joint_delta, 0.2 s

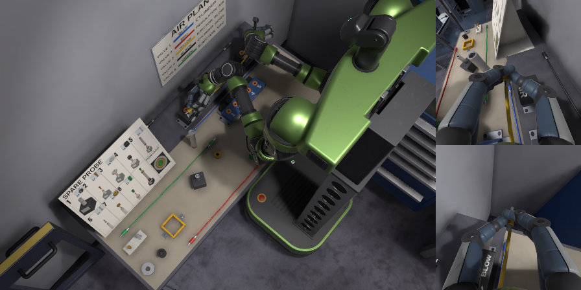R joints -13 2 97 136 66 -26, 546 -308 156, 5 -86 -50, -92 -24 32, 0, tips 0 -9 145, 12 -1 143, -12 14 147. L joints -29 10 88 129 79 -13, 541 187 157, 1 87 -50, 92 -20 -32, 0, tips 0 9 143, 12 3 143, -12 -14 147. Torso joints 687. Base. Camera -107 697 1862, 25 -25 -94, -75 -66 -2

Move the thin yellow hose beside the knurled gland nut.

R485401589487511518500t500517491i500492496m500477488 L445415585489541532500t500482490i500510495m500520492 B500500500
